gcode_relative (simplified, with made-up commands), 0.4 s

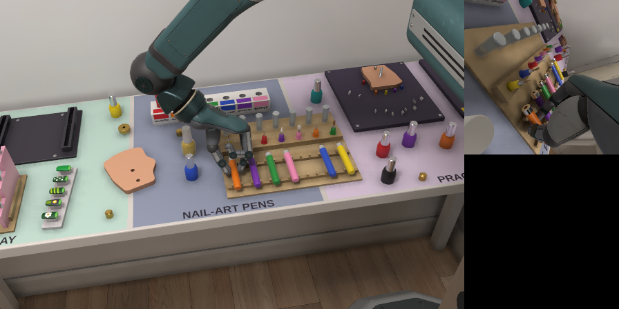R 259 415 27, -38 -4 -93, -2 -100 6, 1, tips 15 35 124, 16 58 125, 6 44 71. Base. Camera -391 500 674, 72 -9 -68, -17 -98 -5

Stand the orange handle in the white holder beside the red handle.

G91 G1 X18.8 Y7.7 Z30.5 A15.0 B-2.2 C4.2 S0.0
M100 (middle) 0.1 0.2 -2.6
